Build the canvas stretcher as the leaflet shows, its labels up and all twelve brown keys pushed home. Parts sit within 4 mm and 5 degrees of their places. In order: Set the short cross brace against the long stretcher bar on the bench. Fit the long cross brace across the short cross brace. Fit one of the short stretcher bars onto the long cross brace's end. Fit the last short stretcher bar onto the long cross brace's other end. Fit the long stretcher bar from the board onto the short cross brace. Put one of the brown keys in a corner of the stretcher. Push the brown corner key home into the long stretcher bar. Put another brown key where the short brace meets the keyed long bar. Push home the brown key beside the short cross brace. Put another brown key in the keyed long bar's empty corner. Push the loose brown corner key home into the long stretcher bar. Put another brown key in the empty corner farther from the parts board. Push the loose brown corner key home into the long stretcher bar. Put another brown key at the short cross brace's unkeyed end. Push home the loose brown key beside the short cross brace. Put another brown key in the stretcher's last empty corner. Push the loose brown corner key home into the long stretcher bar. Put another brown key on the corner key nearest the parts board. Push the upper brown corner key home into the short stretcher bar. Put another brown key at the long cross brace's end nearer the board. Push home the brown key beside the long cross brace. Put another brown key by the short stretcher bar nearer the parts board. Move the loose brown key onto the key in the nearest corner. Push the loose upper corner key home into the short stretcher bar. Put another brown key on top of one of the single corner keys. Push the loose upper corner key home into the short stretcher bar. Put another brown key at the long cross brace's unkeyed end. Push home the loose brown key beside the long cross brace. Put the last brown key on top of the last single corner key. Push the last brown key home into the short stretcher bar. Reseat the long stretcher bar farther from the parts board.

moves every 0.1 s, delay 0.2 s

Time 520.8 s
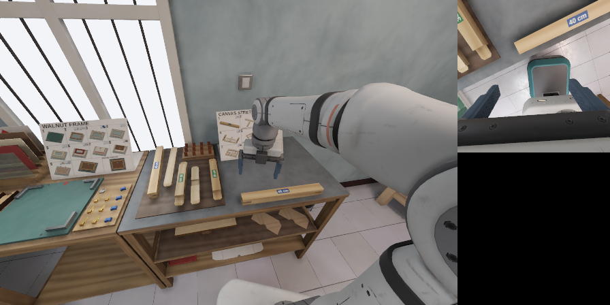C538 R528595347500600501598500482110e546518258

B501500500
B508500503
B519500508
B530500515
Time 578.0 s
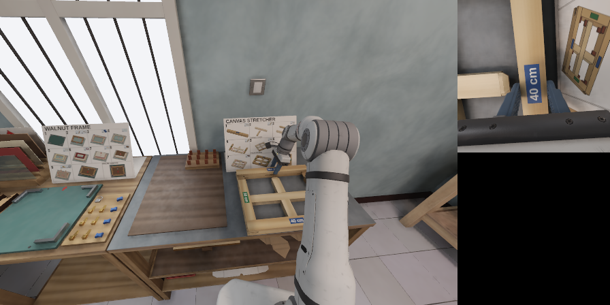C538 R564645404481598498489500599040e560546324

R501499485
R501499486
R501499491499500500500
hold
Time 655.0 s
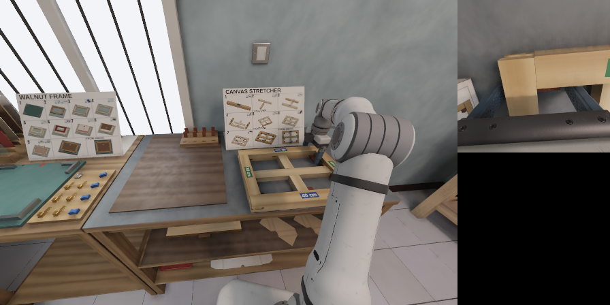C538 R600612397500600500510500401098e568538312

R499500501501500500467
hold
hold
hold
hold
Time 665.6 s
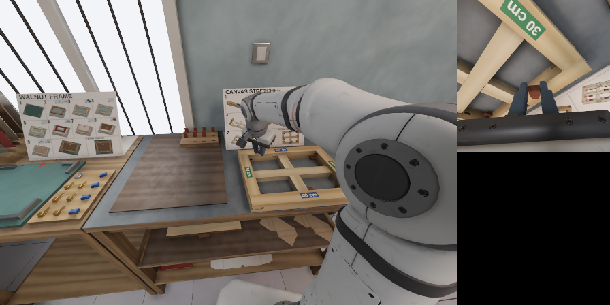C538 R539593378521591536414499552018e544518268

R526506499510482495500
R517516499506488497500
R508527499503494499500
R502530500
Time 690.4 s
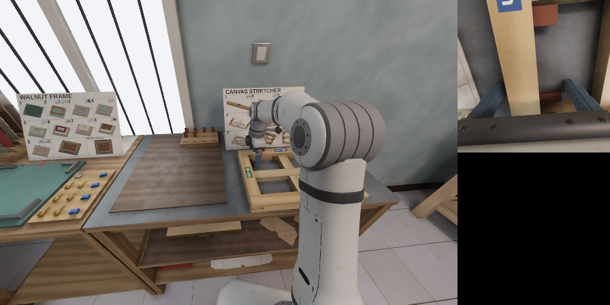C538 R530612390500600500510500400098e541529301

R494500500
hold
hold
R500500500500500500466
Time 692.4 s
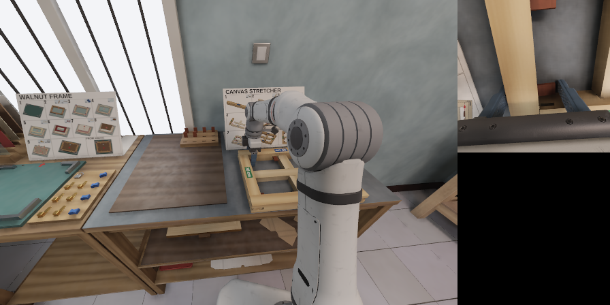C538 R527611389500600500510500400075e541528300

R493465503500495498500
R486473507501490494500
R478486510502484490500
R470496514503479488500
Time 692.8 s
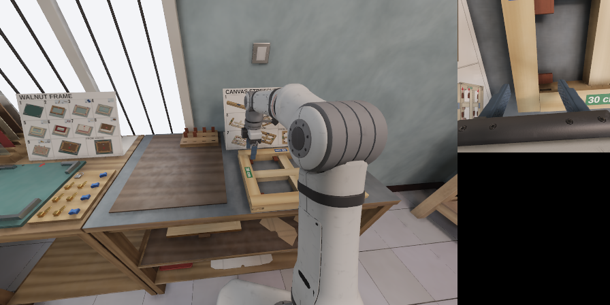C538 R525599390502600501515500401075e539528300

R464497518505475486500
R460496520507472485500
R456496521509471485500
R456496522512471486500
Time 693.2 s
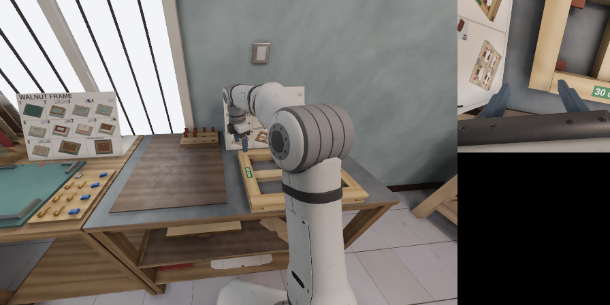C538 R509596398522597514552500415075e529532304

R454495523514470487500
R453494524515470488500
R452494524516470490500
R452495523516470493500
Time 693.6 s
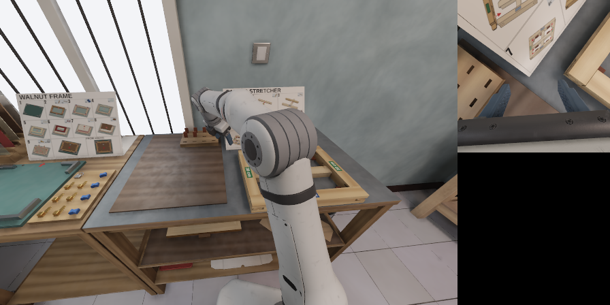C538 R491594406529587539581500441075e519534303

R453495522516471495500
R456495520516473496500
R460495517515476498500
R467497515512480500500
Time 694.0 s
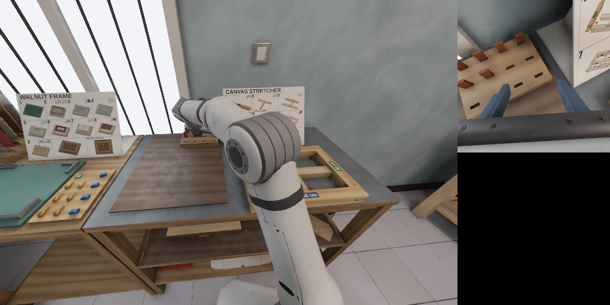C538 R470592416514571569598499481075e515534301

R474501514509485501500
R483506514506490501500
R492512515503495501500
R499512513
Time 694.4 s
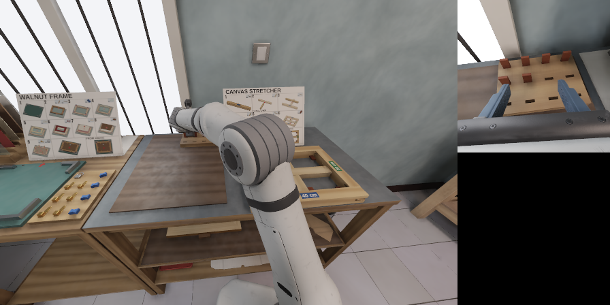C538 R456592423493558581600499509075e513536303

R500507506
hold
hold
hold
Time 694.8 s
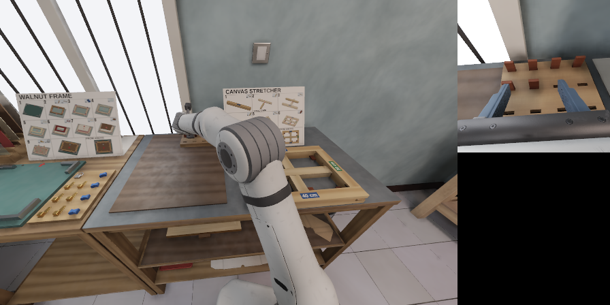C538 R455595426492558581599500510075e512538305

R500502504501500501460
R500505508501500501460
R499507509500500501460
R499505509500500501460
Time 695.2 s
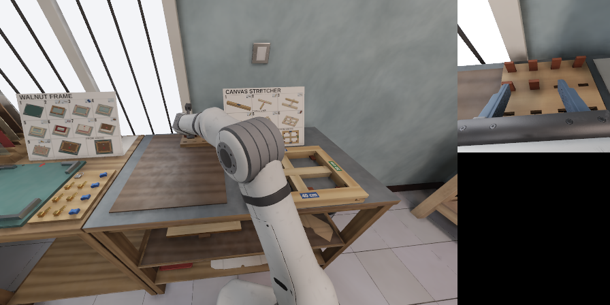C538 R455597428491557582599501510064e512539306

R500505509
R500506508
R500503504501500501500
hold
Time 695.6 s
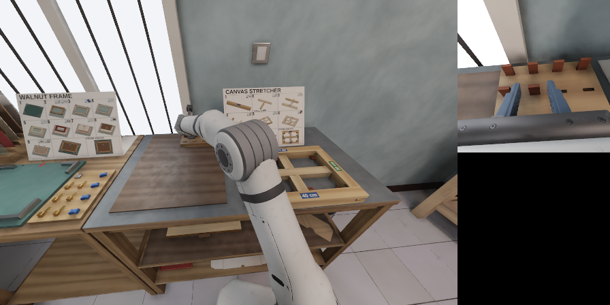C538 R455599432491557582599501510028e511541310

R500500500500500500500
hold
hold
hold
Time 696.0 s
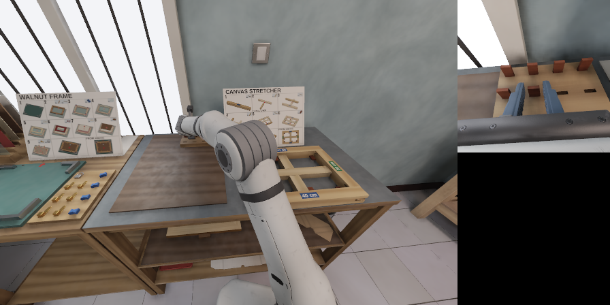C538 R455599432491557582599502510028e511542310

R500499500500500500497
R500499500500500500496
hold
R500500500500500500497
hold
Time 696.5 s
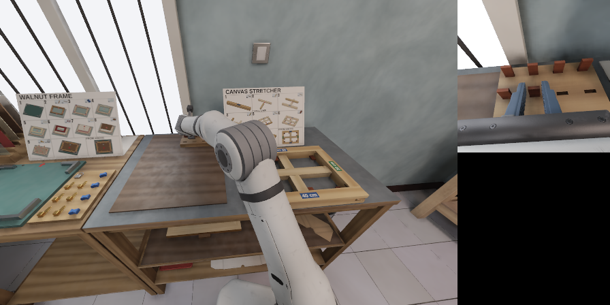C538 R455599432491557582599502510024e511542310

R500500500500500500497
hold
R500500500500500500497
R500496500
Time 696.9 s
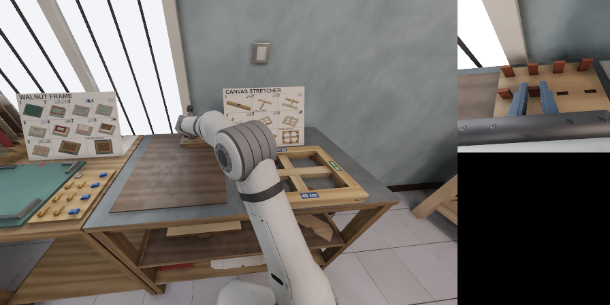C538 R455599432491557582599502510019e511542310

R500488500
R500480499500500500496
R500476499500500500509
R504476498499502500500
R511480495495506500500
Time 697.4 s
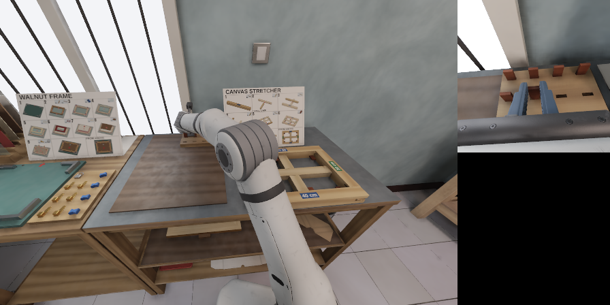C538 R455592432491557582599502510018e512540309

R519488490491511500500
R527498485487516500500
R534503479484520501500
R539505475481523503500
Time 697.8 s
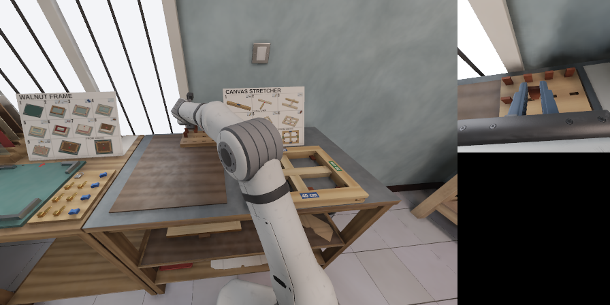C538 R463586428503567575600502495019e513539307

R542506473480525505500
R543506472479526506500
R543505471480527509500
R543505470481527511500
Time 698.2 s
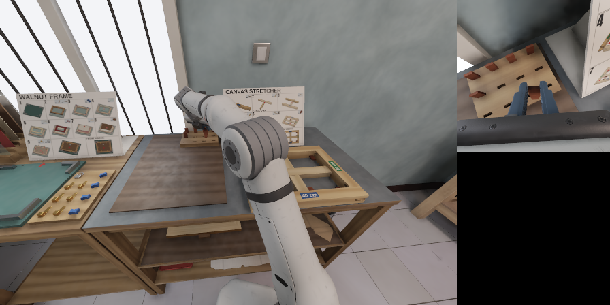C538 R478589418518583552593502464019e516539309

R542504470482527513500
R540505471483527515500
R539504472484527516500
R539503473486527517500
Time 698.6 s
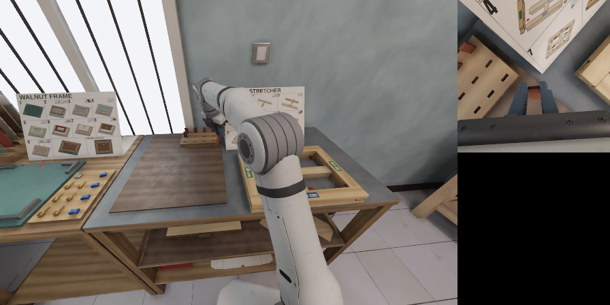C538 R496591406516597519571502430019e525536309

R537502474489527519500
R536502475491527520500
R536502476493526521500
R536502477495526521500
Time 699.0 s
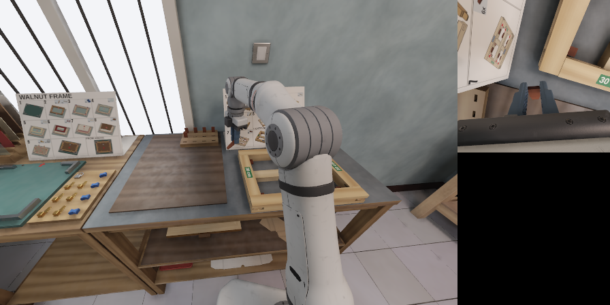C538 R515592393488599497533501405019e539530304

R535500479497525520500
R531500482499523519500
R527501485501520516500
R524501487502517513500
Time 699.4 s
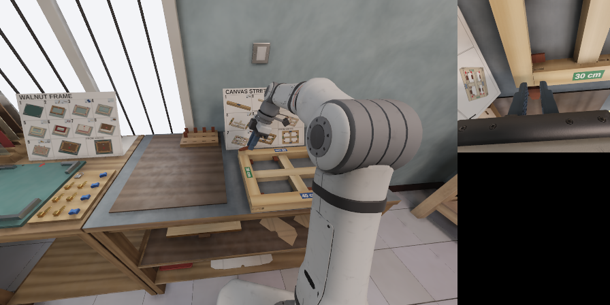C538 R530593384457590502495500400019e549524292

R518508491501512510500
R510520495501507506500
R504527498500503502500
R502526498500501500500
